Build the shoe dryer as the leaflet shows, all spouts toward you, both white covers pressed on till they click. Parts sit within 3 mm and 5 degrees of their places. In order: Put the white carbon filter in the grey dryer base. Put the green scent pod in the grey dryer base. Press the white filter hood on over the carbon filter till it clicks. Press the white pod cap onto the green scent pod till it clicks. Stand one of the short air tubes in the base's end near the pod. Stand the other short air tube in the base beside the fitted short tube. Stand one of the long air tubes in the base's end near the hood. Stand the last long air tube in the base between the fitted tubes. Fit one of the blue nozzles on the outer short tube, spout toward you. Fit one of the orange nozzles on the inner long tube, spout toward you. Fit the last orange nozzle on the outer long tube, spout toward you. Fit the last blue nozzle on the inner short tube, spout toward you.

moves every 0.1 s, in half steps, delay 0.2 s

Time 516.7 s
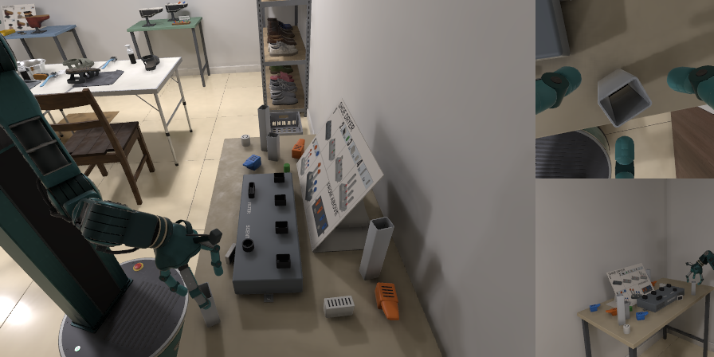C539 R456642337532593483440507420090t500446653i546526652m454526653e382612375

R498506562518498469500t500486500i513507500m487507500
R500512564520496471500
R502512562523496478500
R502510558528494492500
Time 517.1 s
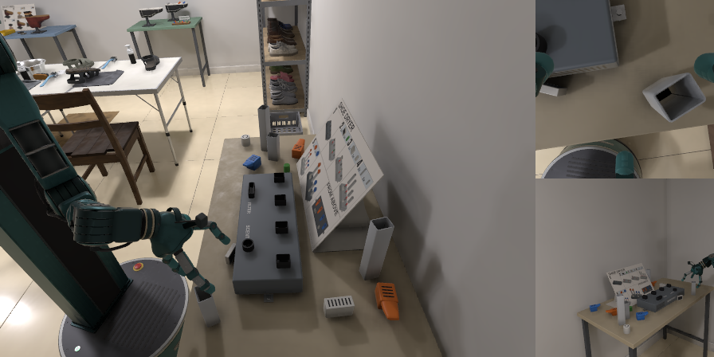C539 R456642351551586498445531422127t500427653i562536653m438536653e372618383

R504508554530490506500
R503508546531490516500
R504506538528490522500
R504504532526490524500
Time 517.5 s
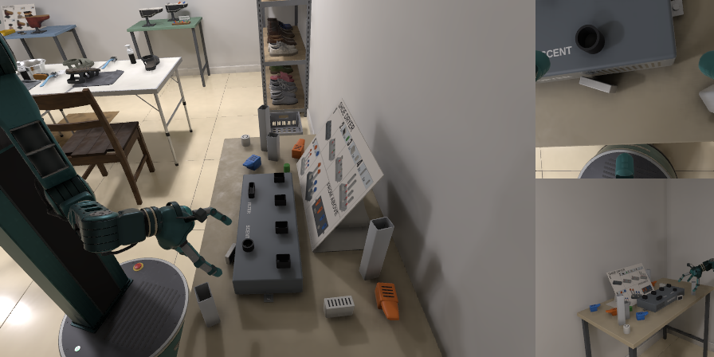C539 R457644363549585519448546428129t500427653i563536652m437536653e372618384

R504504530524492527500
R504506528524492527500
R504506528522492527500
R502506526520492523500
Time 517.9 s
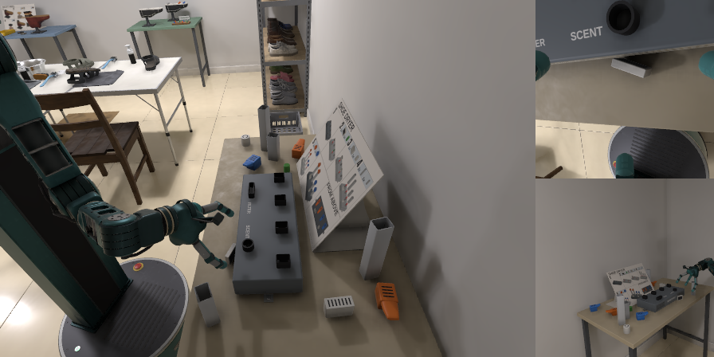C539 R457645370530587538443549433129t500427653i563536652m437536653e380614379

R501508522517494519500
R503510518515496517500
R503512516513496513500
R501512514509498507500
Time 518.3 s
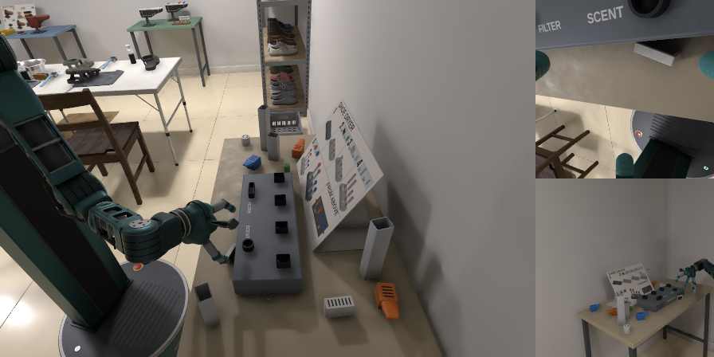C539 R457647376514585551439548437129t500427653i563536652m437536653e386610376

R501512510
R500508506
R500502502500498500500
hold
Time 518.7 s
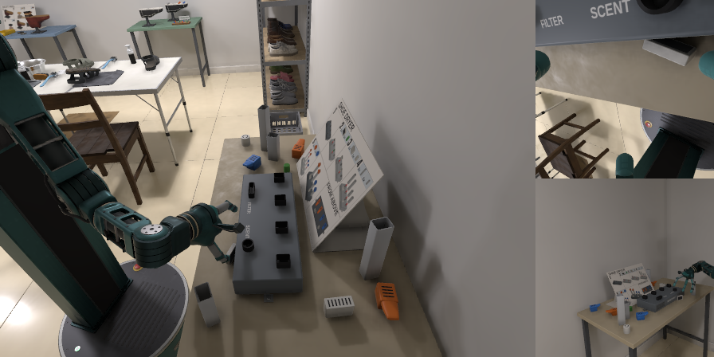C539 R457649378511583554438548439129t500427653i563536652m437536653e387610376

R500500500500500500500
R500504502
R502518506
R505532510
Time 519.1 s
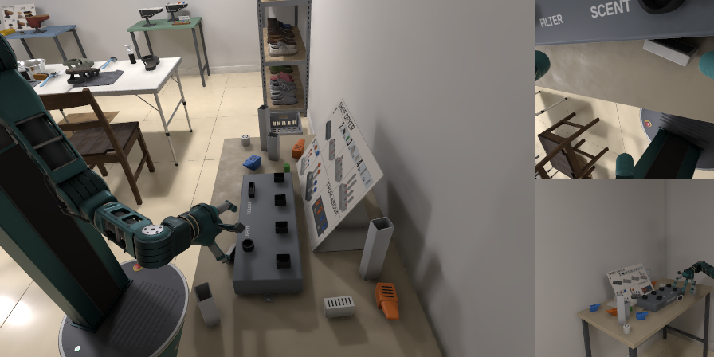C539 R457649378510583555438548438129t500427653i563536652m437536653e388610376

R505538512
R505536512
R503530510
R503522510
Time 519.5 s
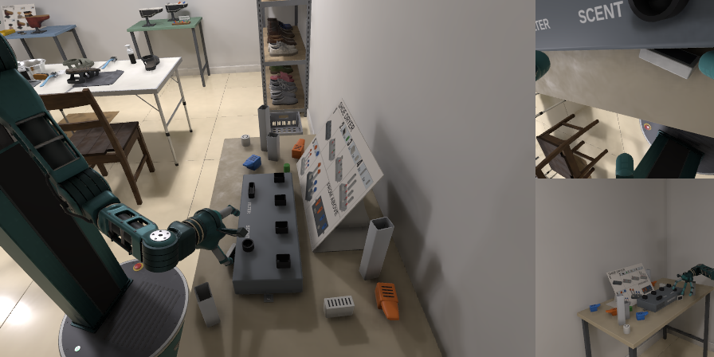C539 R458657381510583555438548438129t500427653i563536652m437536653e388610377

R503514510500500500500
R503508510
R501504510
R499500508
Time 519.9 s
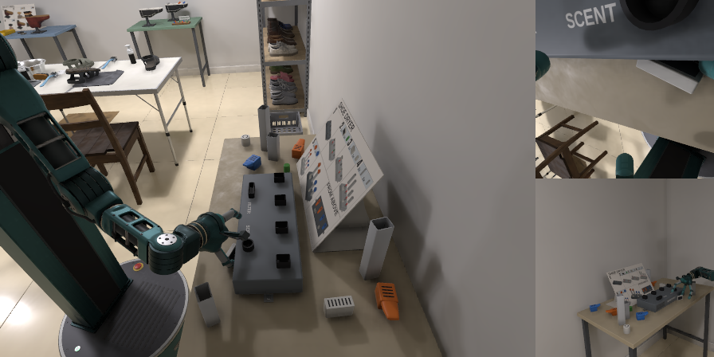C539 R459660383510583555438548438129t500427653i563536652m437536653e389610378

R494498504
R490500505
R486500505
R486500505
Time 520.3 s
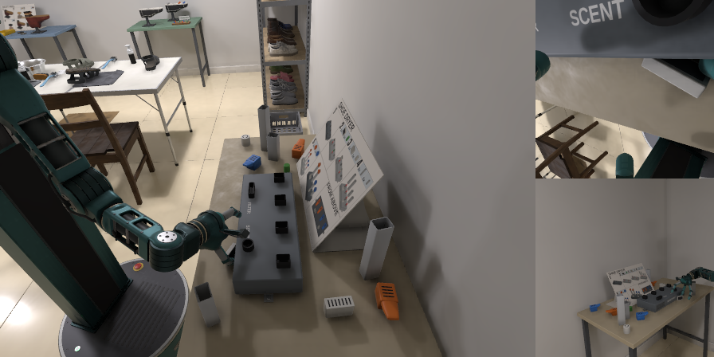C539 R458661384510583555438548438129t500427653i563536652m437536653e387611379

R488500505
R488500507
R488500507
R488500507
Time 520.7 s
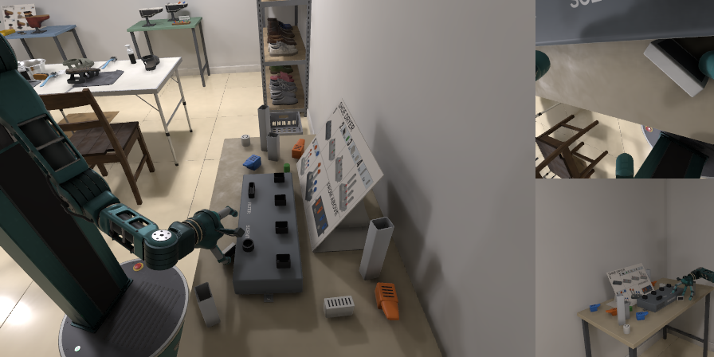C539 R455661386510583555438548438129t500427653i563536652m437536653e384613381

R489500509
R491500509
R493500510
R493500510
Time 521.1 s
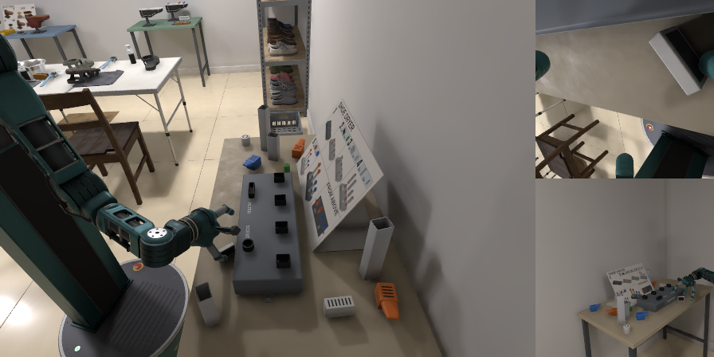C539 R452661387510583555438548438129t500427653i563536652m437536653e382615383

R493500510
R493500510
R496498502
R498496496
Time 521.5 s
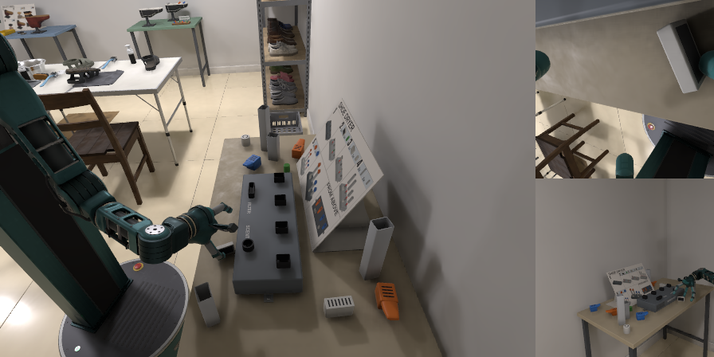C539 R451661390510583555438548438129t500427653i563536652m437536653e380616385

R500498494
hold
hold
hold
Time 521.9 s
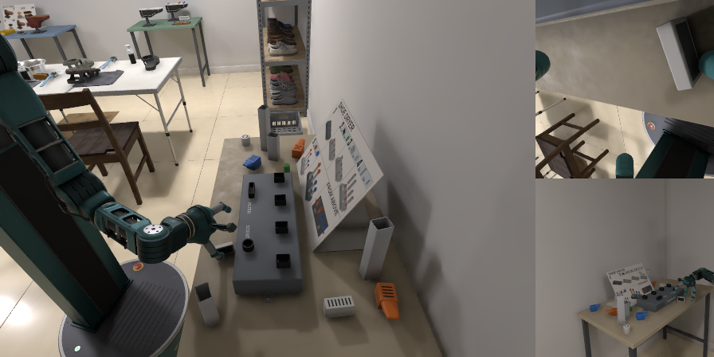C539 R451660389510583555438548438129t500427653i563536652m437536653e380616384

R500492500
R500484500
R500480500
R500478500
R500480500496498496500
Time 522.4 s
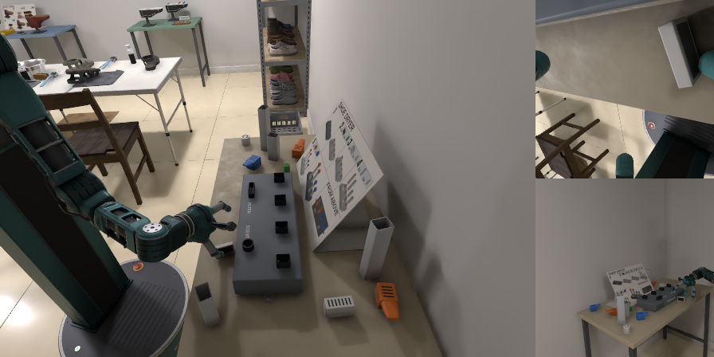C539 R451658389510583555438548438129t500427653i563536652m437536653e380616384

R500486500492494495500
R500488500488492493500
R502488498483490491500
R502492496483490491500
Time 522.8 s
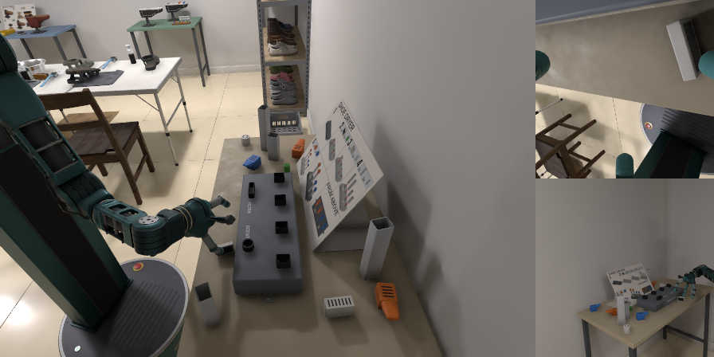C539 R451654389511585551441547435129t500427653i563536652m437536653e379616385

R504492496483490491500t500504500i498499500m502499500
R504492494483490491500t500509500i493496500m507496500
R503494492483490491500t500512500i490494500m510494500
R505496492483490491500t500509500i490494500m510494500
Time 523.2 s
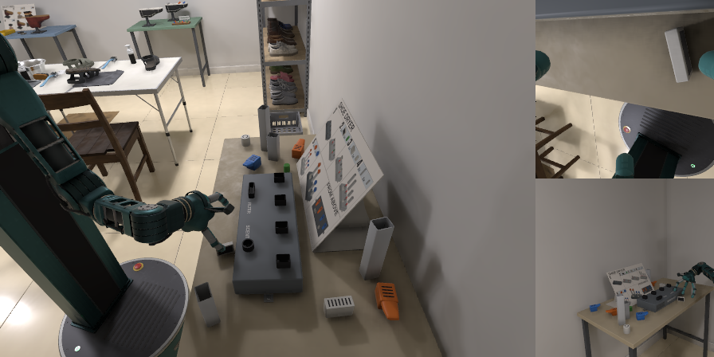C539 R451652388514590541450542425127t500429653i562536652m438536653e379617386

R505498492481492491500t500506500i489494500m510494500
R505498490482492493500t500504500i489494500m510494500
R505498490482490493500t500504500i489494500m510494500
R505500490482490493500t500506500i490494500m510494500
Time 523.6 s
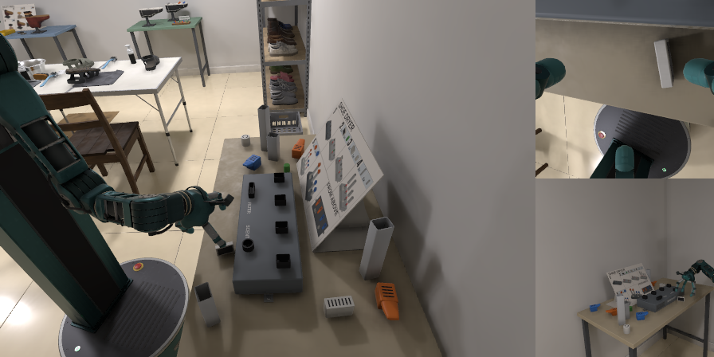C539 R452652385518594529458534416100t500440653i549529652m450529653e380617387

R505500490482490495500t500508500i490494500m510494500
R503502492482490495500t500509500i490494500m510494500
R503502492484492495500t500510500i490494500m511494500
R504502494486492497500t500512500i490494500m511494500
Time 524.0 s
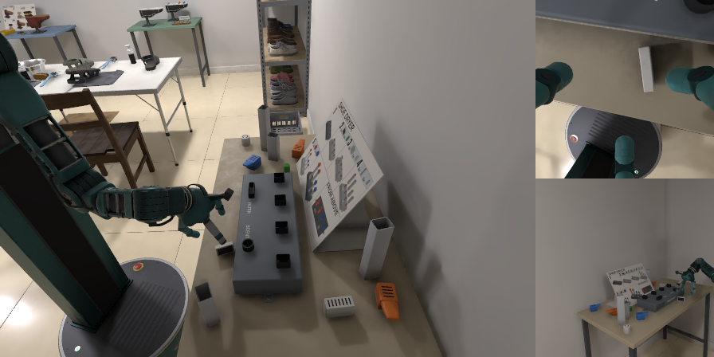C539 R454652382520596517466524409076t500448653i537522652m462522653e380617388

R504502496486492497500t500512500i490494500m511494500
R504504496486492497500t500512500i496497500m505497500
R502504496488492499500t500513500i495497500m505497500
R500504498490494499500t500502499i498499499m503498499
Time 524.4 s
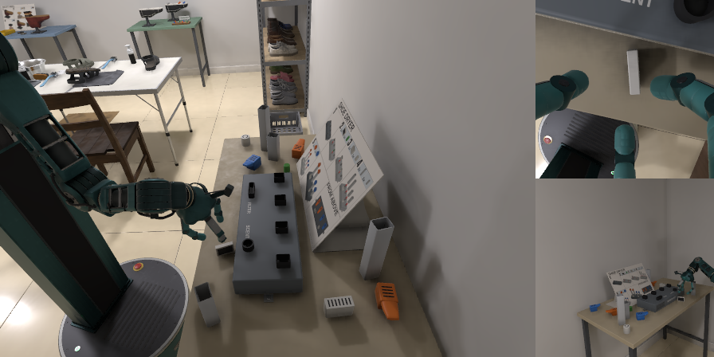C539 R455652381523597508472514405048t500462653i526515653m475515653e380617389

R500504498492496499500t500504498i491495497m509495497
R500506498494496500500t500505500i499499500m501500500
R502508498496498500500t500505500i497498500m503498499
R502510498t500507498i494497497m507496497
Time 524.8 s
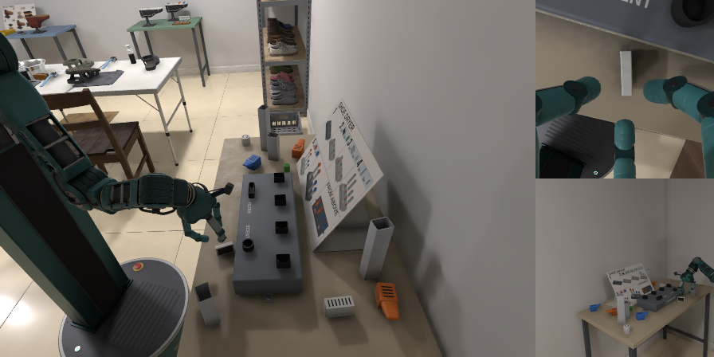C539 R455653380523597501477507403034t500470651i520512651m481511651e380617390

R500508498t500501501i502501501m498501501
R500504498t500500501
hold
hold
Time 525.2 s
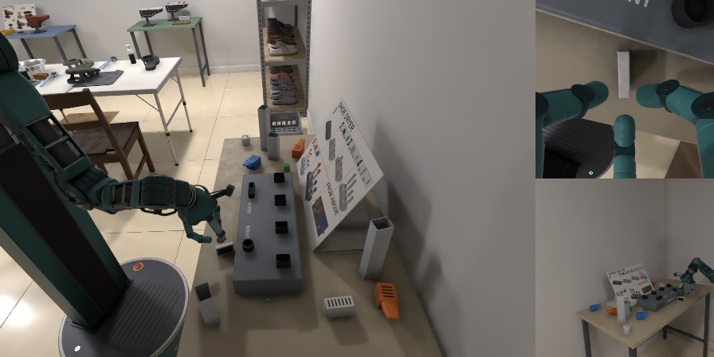C539 R455655380523597500477506403027t500475652i518511651m482510651e380617390

R500514500
R500526500
R500532500
R500532500t500503500i497499500m503498500
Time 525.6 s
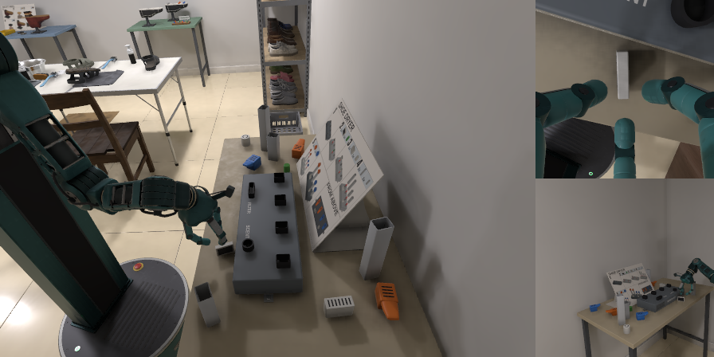C539 R455657380523597500477506403033t500475652i522513653m479512653e380618391

R500528500t500505500i496497500m505497500
R500524500t500505500i495497500
R500518500t500505500i495497500m505497500
R500510500t500505500i495497500m505497500
